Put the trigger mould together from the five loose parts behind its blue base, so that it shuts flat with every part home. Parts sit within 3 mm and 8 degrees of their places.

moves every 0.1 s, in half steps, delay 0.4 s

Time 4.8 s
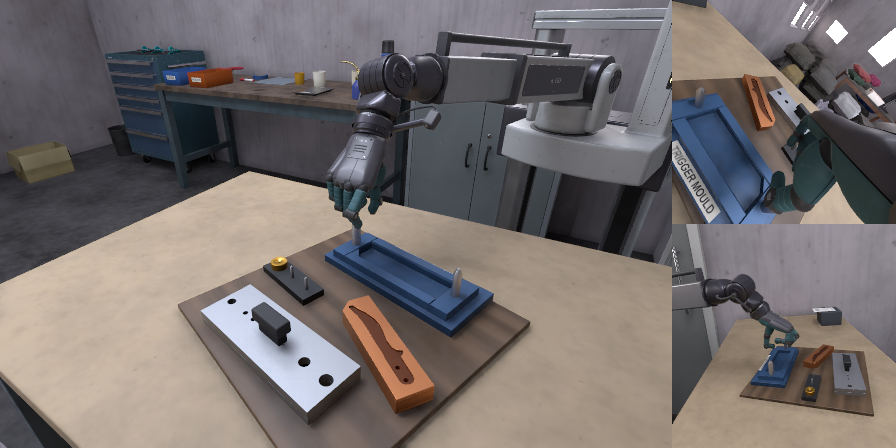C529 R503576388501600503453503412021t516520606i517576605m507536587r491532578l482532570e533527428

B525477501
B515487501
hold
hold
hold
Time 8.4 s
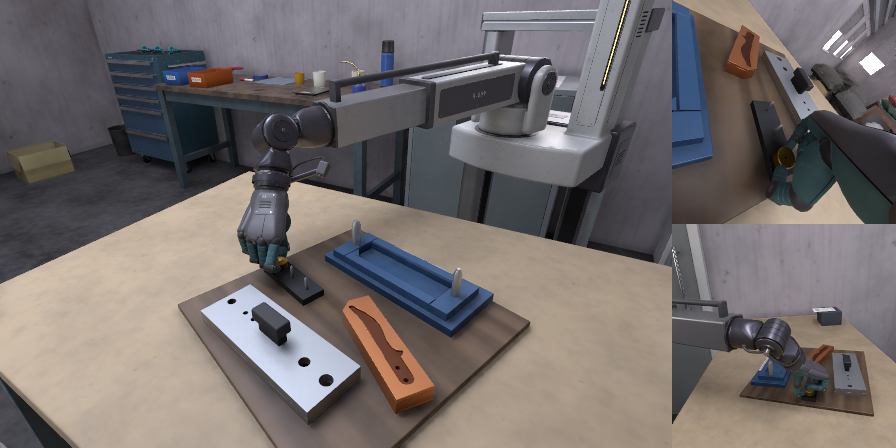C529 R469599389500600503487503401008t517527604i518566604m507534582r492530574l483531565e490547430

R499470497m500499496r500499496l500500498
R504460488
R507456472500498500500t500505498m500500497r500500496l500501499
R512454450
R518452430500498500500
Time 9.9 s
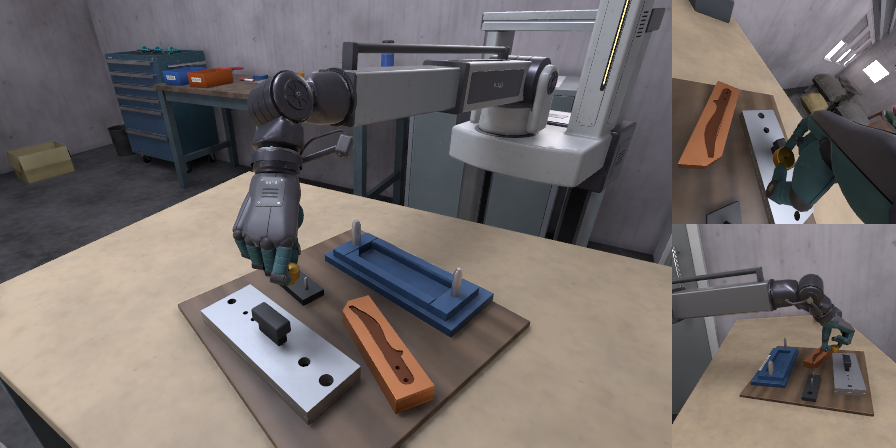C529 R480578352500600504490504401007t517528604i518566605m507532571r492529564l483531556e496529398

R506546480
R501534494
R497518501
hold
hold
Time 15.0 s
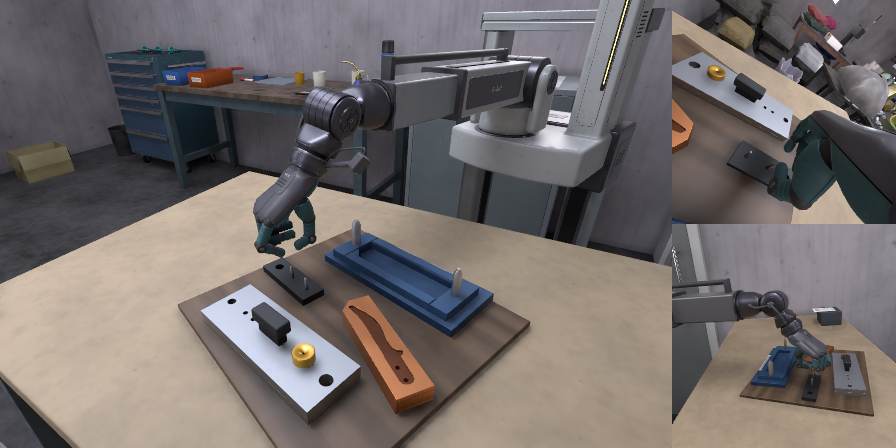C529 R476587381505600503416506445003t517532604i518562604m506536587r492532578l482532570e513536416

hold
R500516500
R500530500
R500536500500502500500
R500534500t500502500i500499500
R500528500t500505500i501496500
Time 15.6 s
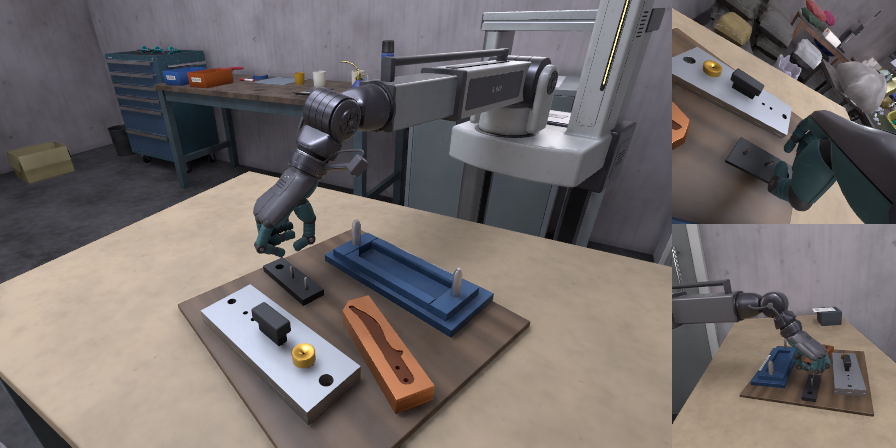C529 R476587382505600504416507446003t518532604i518563604m506536587r492531579l482532571e513536416

R499524502
Ri501496499
R497504501i500495499
Rt499502500i500495499
Ri500496499
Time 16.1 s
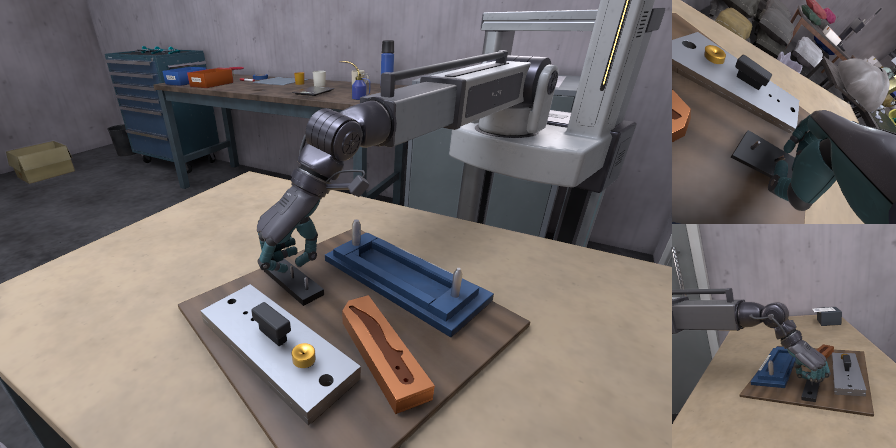C529 R476596382505600504416507447000t518534604i519562604m506536587r492531579l482532571e513543416

Rt500499499i500499499
Rt501502498i501498498m500499497r500499497l501500498
Rm500498496r500499496l501499496
Ri500497499m500498496r500499496
Rt500503499i500497499m500498496r500499496l501499496
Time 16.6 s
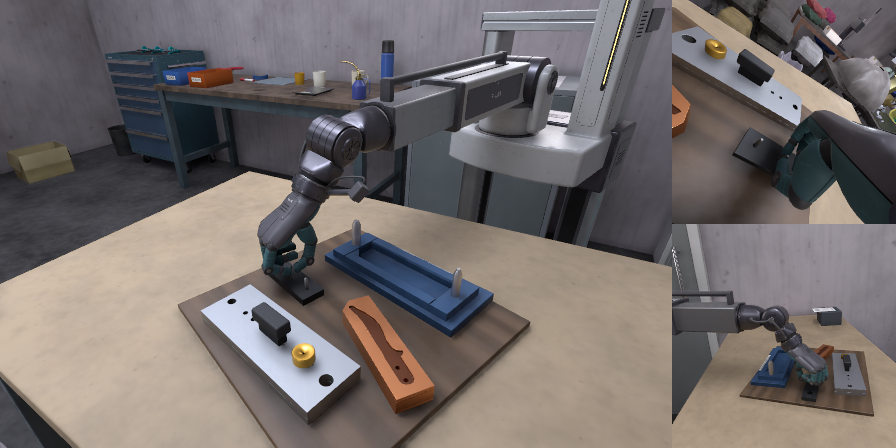C529 R476597382505600504416507447000t517538604i519555604m506536587r492531579l482532571e513544416

Rm500498496r500499496l501499496
Rm500499496r500499496
Rm500499496r500499496l501500497
R500498500
R500492500
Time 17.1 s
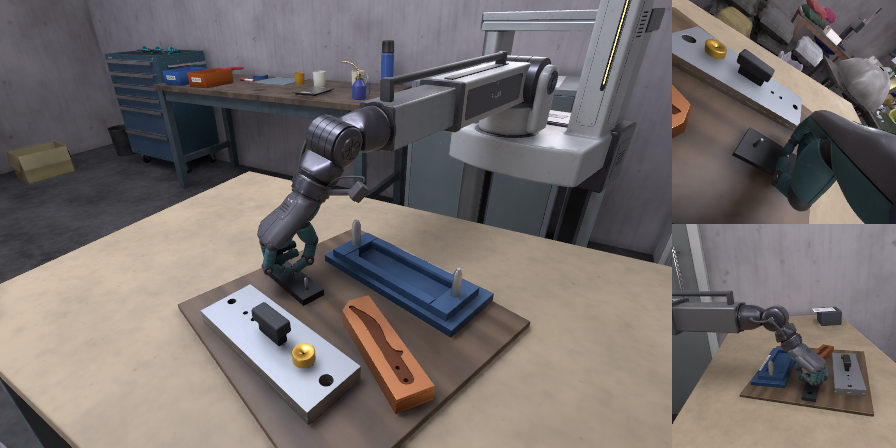C529 R476597382505600504416507447000t518538604i519555603m506534582r492530575l482531566e513544416

R497486501m500500498r500500497
R497480501
R500476500
R504470493
R511464483
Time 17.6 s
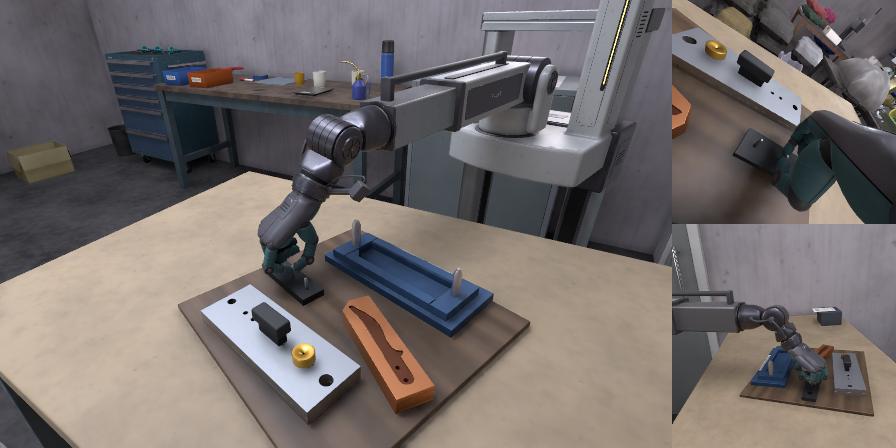C529 R476597382505600504416506447000t518538604i519555603m507533577r492529570l483531562e514544416

R525458464
R540458444
R549462426
R556468417
R561476412
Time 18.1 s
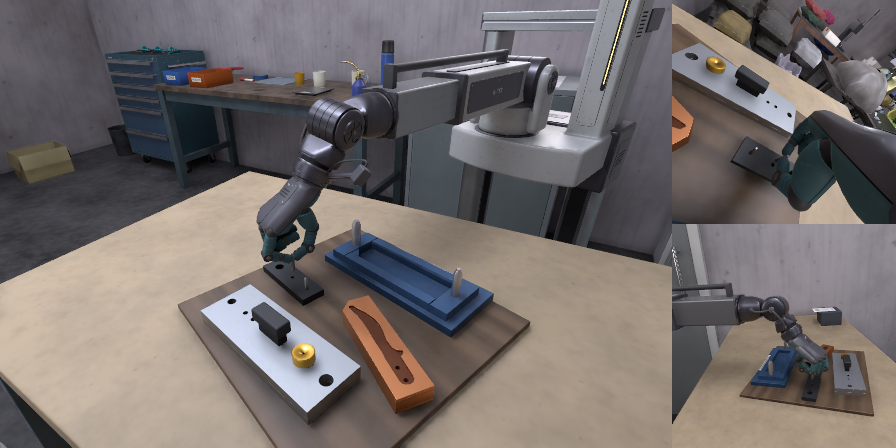C529 R477589380505600504416506447000t518538604i519555603m507533576r492529569l483531561e514538414

R561482412
R561486412498502499500
R561492412
R559500411
R558506413
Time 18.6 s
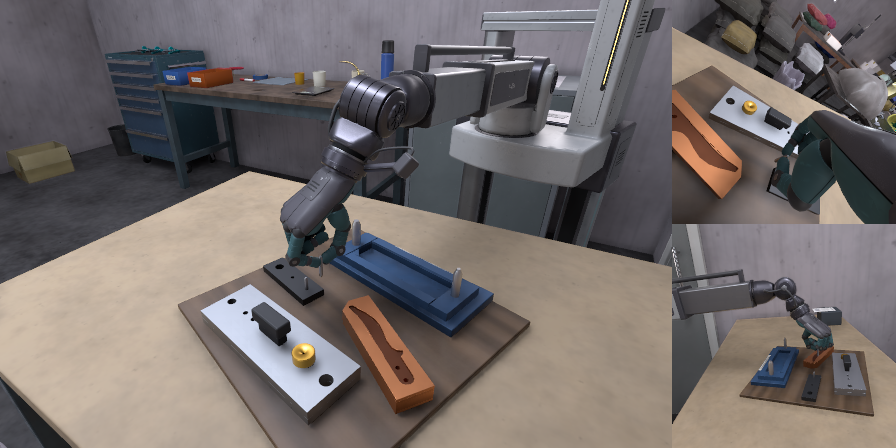C529 R491580361505600504415506447000t518538604i519555603m507533576r492529569l483531561e525530397

R552514426
R543522439
R526526462
R512526481
R504516493
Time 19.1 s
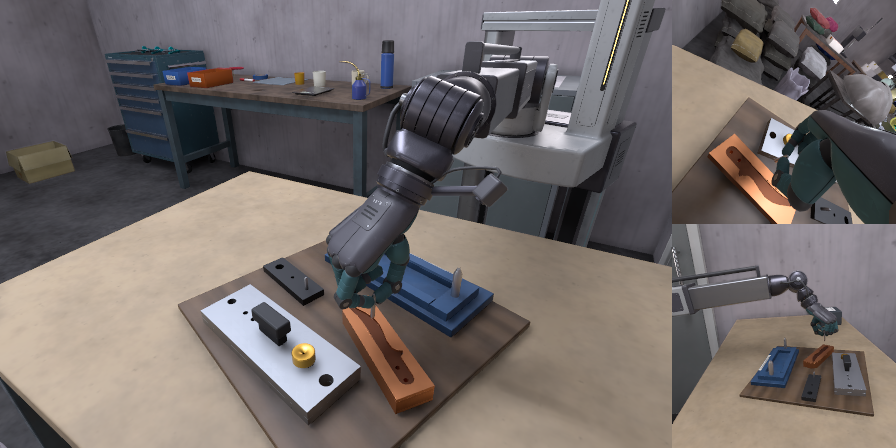C529 R507579337505600504415506448000t518538604i519555603m507533576r492529569l483531561e539529375

hold
hold
hold
hold
hold
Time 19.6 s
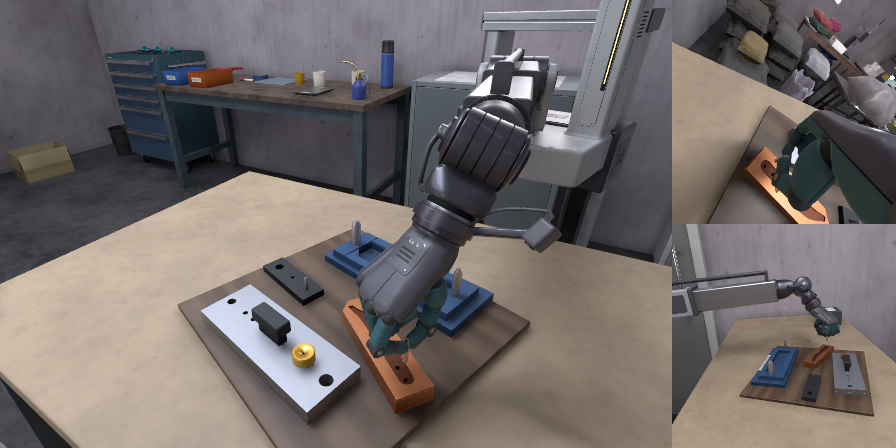C529 R514585327505600503415506448000t518538604i519555603m507533576r492529569l483531561e544534366

hold
R499516502502502496500
R501530503504502493500
R499532502503500495500
R499526502
R499516502
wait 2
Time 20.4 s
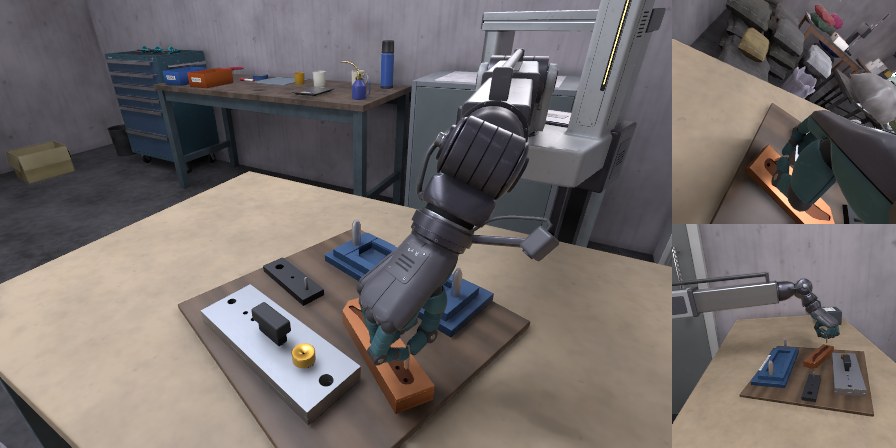C529 R515588328508600504415509449000t518538604i519555603m507533576r492529569l483531561e544536366

R497498501
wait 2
R497502501
R497506501500498500500
R497508501
R499508502
hold
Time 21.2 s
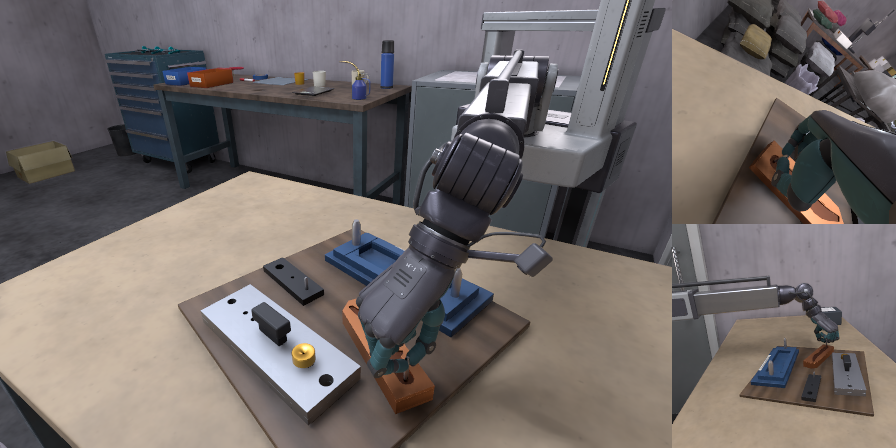C529 R515592328509600505415510448000t518538604i519555603m507533576r492529569l483531561e543539366

hold
hold
Rt500501499i500499499r500500499
Rt501500500i500500501r499500500
Rt500499500i500501500r499500500
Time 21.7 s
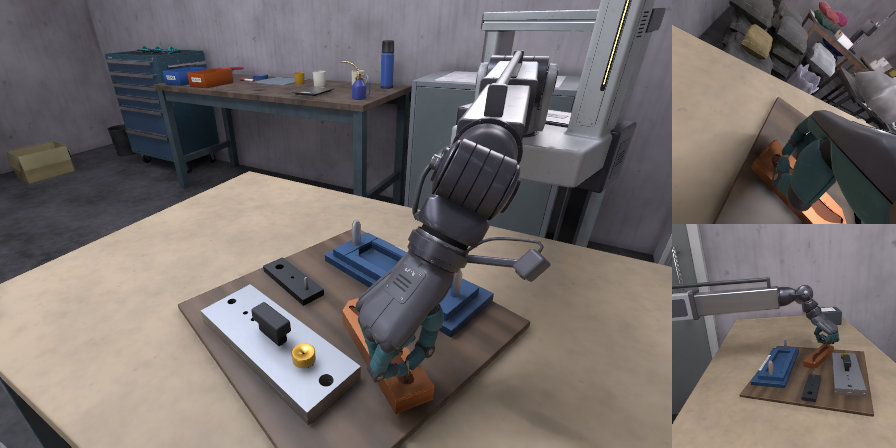C529 R515593328508600505415510448000t518538604i519555603m507533576r492529569l483531561e543540366

Rr500500499
Rt500498501i500501500r500500499
Ri500501500
Rt499494500i499505501m500500501r500500501
Rt500496499i499506501m500501504r500501503l500500502
Rm500500506
Rt500501500m500501506r500501503l500500505
